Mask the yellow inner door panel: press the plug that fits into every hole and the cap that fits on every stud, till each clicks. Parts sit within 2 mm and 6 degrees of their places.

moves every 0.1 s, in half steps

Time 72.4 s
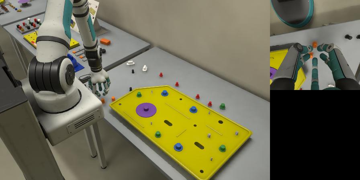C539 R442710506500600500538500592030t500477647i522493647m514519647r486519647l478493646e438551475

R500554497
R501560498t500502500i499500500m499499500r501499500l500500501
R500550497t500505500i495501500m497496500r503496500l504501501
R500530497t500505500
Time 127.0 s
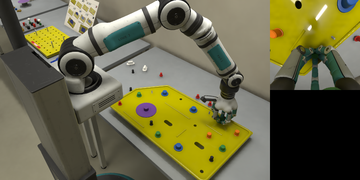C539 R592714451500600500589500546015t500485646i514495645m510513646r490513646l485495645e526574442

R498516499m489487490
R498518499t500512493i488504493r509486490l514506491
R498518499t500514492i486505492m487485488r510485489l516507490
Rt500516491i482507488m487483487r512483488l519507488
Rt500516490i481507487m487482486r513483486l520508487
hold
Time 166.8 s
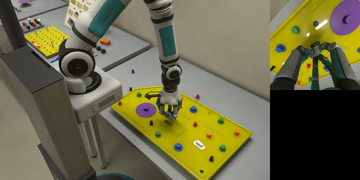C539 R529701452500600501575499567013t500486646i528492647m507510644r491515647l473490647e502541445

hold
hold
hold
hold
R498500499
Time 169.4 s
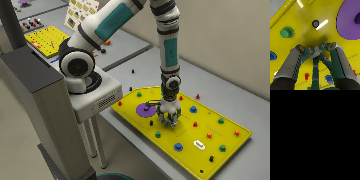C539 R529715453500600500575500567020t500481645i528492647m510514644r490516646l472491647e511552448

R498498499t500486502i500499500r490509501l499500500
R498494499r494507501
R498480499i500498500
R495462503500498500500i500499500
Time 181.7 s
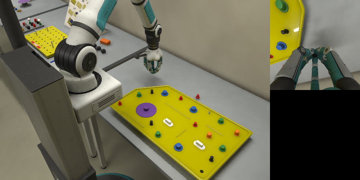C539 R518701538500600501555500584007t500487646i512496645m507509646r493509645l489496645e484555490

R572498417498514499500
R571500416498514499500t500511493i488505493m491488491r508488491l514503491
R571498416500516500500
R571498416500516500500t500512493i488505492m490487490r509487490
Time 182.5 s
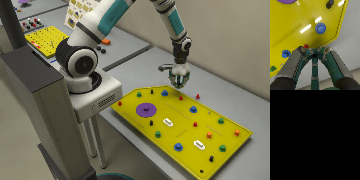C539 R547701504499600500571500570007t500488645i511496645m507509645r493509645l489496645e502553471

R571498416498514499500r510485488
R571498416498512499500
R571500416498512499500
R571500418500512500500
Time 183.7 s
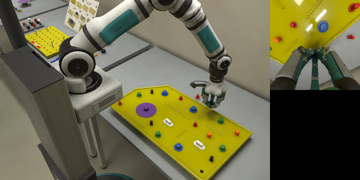C539 R581701465500600500583501556007t500488645i511496645m506509645r493509645l489496645e518561448

hold
hold
Rt500512493i489505493m491488491r508487491l515503491
R499498502t500510494i492504495m493490493r506489493l512502493
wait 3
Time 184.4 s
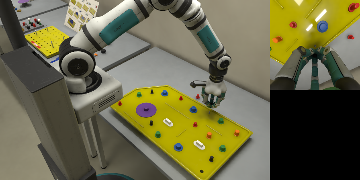C539 R581701465500600499583500556007t500488646i512496645m507509646r492509646l489496645e517561449

R498508499
R498520499
R497528500
R497528500
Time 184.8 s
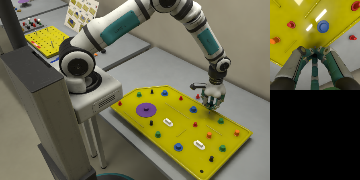C539 R581704465500600499583500556007t500488646i512496645m507509646r492509646l489496645e519563449

R498524499
R498522499501500498500
R498520499
R498520499
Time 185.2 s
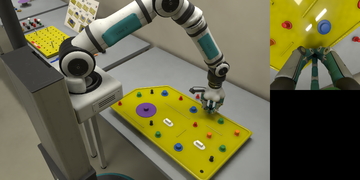C539 R581711465500600500583500556007t500488646i512496645m507509646r492509646l489496645e521567450

R498520499
R498518499i491503495r508490493
R497516500
R497514500t500511493i490503494m492489492r508489492l513503492
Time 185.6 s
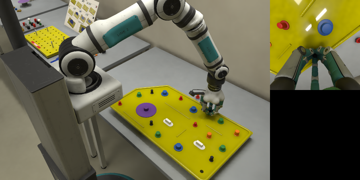C539 R581714465500600500583500556007t500488646i512496645m507509646r493509646l489496645e522570450

R498514499t500513492i489504493m491488491r509487491l515503491
Rt500514491i487505491m490486489r510486489l517504489
Rt500513492i484506489m488484487r511485488l518506488
hold
Rt500510494i488505492m491488491r508488491l513505491
R498506499t500503499i496502498m497496498r503496498l505501498
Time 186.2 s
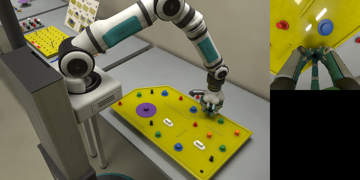C539 R581714466501600500583500556007t500487645i511495644m506508645r494509645l489496645e522570450

R498500499t500499500i501500500m500501500r499500500l500499500
R497498497r500501500
R497494497t500501499m500499499r501499499l501500499
R496480499m500499499r501499499l501500499
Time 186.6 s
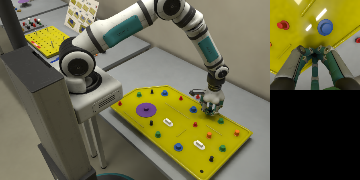C539 R581714465500600500583500556010t500486646i513495645m508510646r492511646l487495646e522569450

R496464505t500499499i501500499m501501499r499501499l499500499
R493452530t500496499i504499499m502503499r498503499l496499499
R491452560i504499500r497504500
R488472583t500496501i504499502m503505501r497504501l496499501
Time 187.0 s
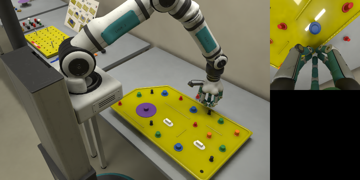C539 R580704474501600500583499556017t500482645i516494644m510512645r490513645l484494645e518564453

R487494596i503500502
R486508601m502503501r498502501l497500501
R486512598t500499501i502500501m501502501l498500501
R487512588
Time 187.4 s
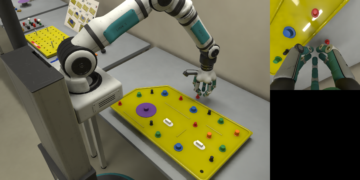C539 R577706496500600499583500556023t500480646i518494646m512516646r488516646l481494646e516567464

R487514578
R491512558
R495506535
R498502514
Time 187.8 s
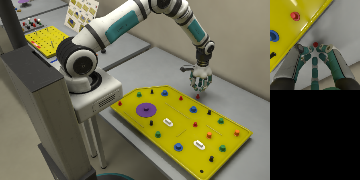C539 R576709507500600500583500556024t500480647i519494646m512516646r488516646l481494646e515572471

hold
hold
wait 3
R498498496
hold
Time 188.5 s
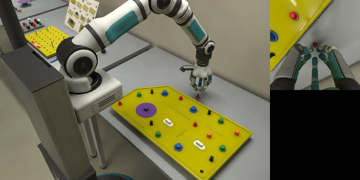C539 R576709507500600500583500556024t500480647i519494646m512516646r488516646l481494646e515573471

R500498497
hold
hold
R498516499
R498536499
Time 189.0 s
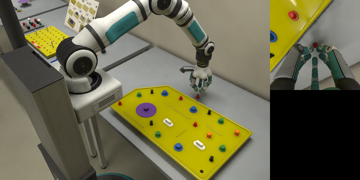C539 R576711507500600500583500556024t500480647i519494646m512516646r488516646l481494646e515574471

R498552499
R498558499t500502500i499500500m499499500r501500500l501500500
R498548499t500505500i496502500m497496500r503497500l504501500
R500530497t500505500
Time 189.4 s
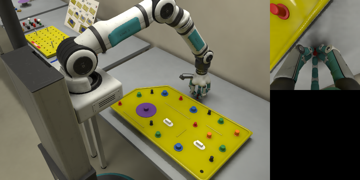C539 R576723508500600500583500556019t500483647i517494646m510514647r490515646l483494646e518583473

R498512496t500505500i496502500m497496500r502497500l504501500
Rt500505500i496501500m497496500r502496500l504502500
Ri496501500m497496500r502497500l504502500
Rt500501500i496501500m500499500r503496500l504501500
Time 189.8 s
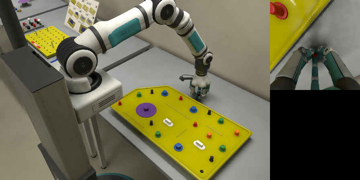C539 R576724507500600500583500556011t500487647i513496647m508511648r492511647l487496647e518584473

R498494499t500505497i495502497m496494496r503496497l505501497
R498478499t500509494i489504492m492488491r507491492l511503492
R500456497r506492493l510504493
R499426492500502500500t500509495i489503493r507491494l510504494
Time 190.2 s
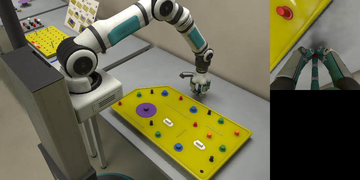C539 R576717507500600500583500556008t500488646i512497645m507510646r492510645l489496645e517580472

R495408481500506500500t500510495i488503493m492488492r507491494l511504494
R491416451500510500500t500510494i487504492m491487490r508490492l512505492
R486440420500512503500t500512493i485504491m490485489r509488491l514505491
R484466401500512503500t500513492i484505489m489483487r510487489l516506489
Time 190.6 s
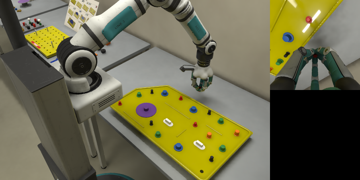C539 R574701495500600500587500550008t500489646i512497645m507510646r493510645l489496645e513564465

R483486395500514500500t500514491i483505488m488482486r511486488
R483496392500516500500t500512493i486504491m490485489r509489491l514505491
R482498391499516502500t500509495i489503494m492487491r507491494l510504494
R482500391499516502500
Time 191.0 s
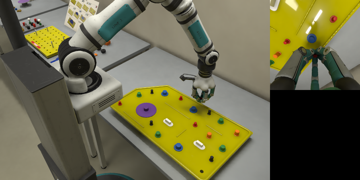C539 R570701471500600501592500539008t500489646i512496645m507510646r492510645l489496645e513556453

R480500392498516499500i489503493r507491493
R480498392498518499500
R480498392499518502500t500510494i487503492m491486490r508490492l511505493
R482500394499518502500i489503493m492487491r507491493l510505493
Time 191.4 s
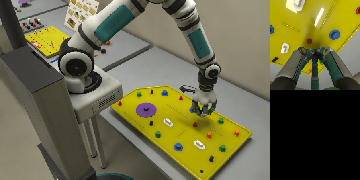C539 R566701448500600501596500527008t500489646i512496645m507510646r492510645l489496645e513552441

R480500392500518500500
R480500392498516499500i488503493m491486490r508490493l511505493
R480498392497516500500i489503493m492487490r507491493
R482498394499516502500t500511493i487504492m491485489r509489492l512505492
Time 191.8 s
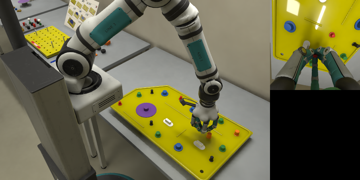C539 R562701424500600500599500514008t500489646i512496645m507510646r492510645l489497645e512550428

R482500394500516500500t500510494i489503493m492486490r507491493l510504493
R480500392498516499500m492486491l510504494
R479498394498514499500t500511494i487503492m491485489r509489492l512505493
R481498398499512502500t500513492i485504490m490483487r510488490l514506491
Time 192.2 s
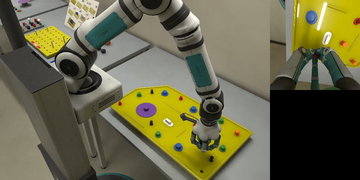C539 R559701401500600501600500503008t500489646i511496645m507510646r493510645l489497645e510549414

R481500404499510502500t500514492i483505489m489481486r511486489l516506490
R486500423498508499500t500512493i486504491m490484488r509489491l513505492
R490498447498506499500t500510494i488503493m491486490r508490493l511505493
R493498474i489503493m492486490r507491493l509504494
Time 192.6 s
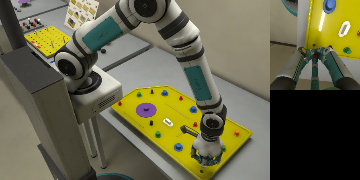C539 R556701387500600501600500498008t500489646i511496645m507510646r493510645l489497645e508550405

hold
hold
hold
hold
hold
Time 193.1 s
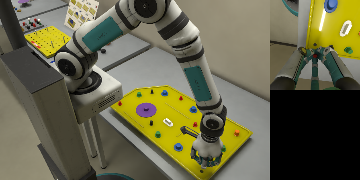C539 R556701386500600500600500498008t500489646i512496645m507510646r493510645l489497645e508551404

R497498503
hold
hold
hold
R497520500
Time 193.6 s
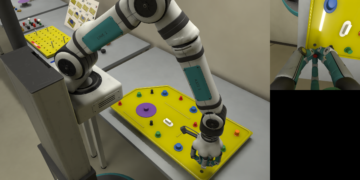C539 R556701386500600500600500498008t500489646i512496645m507510646r493510645l489497645e508550405

R496540499
R497546500
R497538500
R497528500
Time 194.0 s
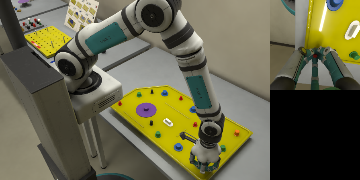C539 R556710386500600500600500498008t500489646i512496645m507510646r493510645l489497645e513557403

R497520500
R499516502i489503494l509503495
R499516502
R497516500
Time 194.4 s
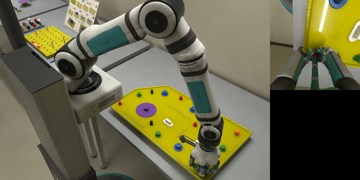C539 R556715386500600500600500498008t500488646i512496645m507510646r493510645l489496645e515560402

R497518500i487504492m491487491r508490492l512504492
R497520500t500512493i485505490m490486489r509488491l514505491
Rt500513492i483506489m489484488r510486490l516505490
Rt500514492i482506488m488483487r511486489l517506489
hold
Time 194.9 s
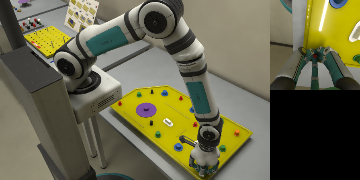C539 R556715386501600500600499498008t500489646i512496645m507510646r493509645l489496644e515560402

R497518500t500511494i486505492m491487491r508489492l513504492
R497510500t500504498i495502497m497495497r503496497l505502497
R497502500t500499500i501500500m500501500r500501500l499500500
R497498500
R499492502t500499500m501500500r499500500l499500500
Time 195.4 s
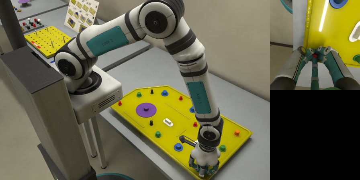C539 R556715386500600500600500498011t500487646i513496645m508511646r492511645l487496645e514560402

R499474502i501499500m501500500r499500500l499500500
R497452500t500500499
R497422500t500495499i504498500m502504500r498504500l496499500
R497398500t500491500i508497501m505507500r495508501l491497501
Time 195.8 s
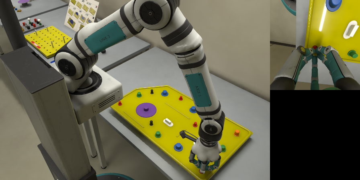C539 R556705386500600500600500498013t500485646i514495645m509512646r491511645l486496645e510553404

R497392500t500488501i512497501m507510500r493511501l488496501
R497400500t500488501i513496501m508510501r492511501l487495501
R497424500t500488501i513496501m508510501r492511501l487496501
R497452500t500488500i512496501m507510501r492511501l487496501
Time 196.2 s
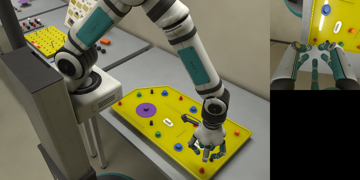C539 R556684386501600500600499498043t500470647i528491646m517523647r482524646l472491646e498540408

R500478500t500489500i512496500m507510500r493510500l488496500
R500492500t500491500i510497500m506509500r494508500l490497500
Ri506498500r497505500l495498500
Rt500497500m502503500r499502500
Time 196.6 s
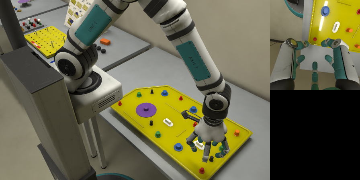C539 R556681386500600500600500498068t500458647i540487647m525534647r475534647l459487646e497538409

hold
hold
hold
hold
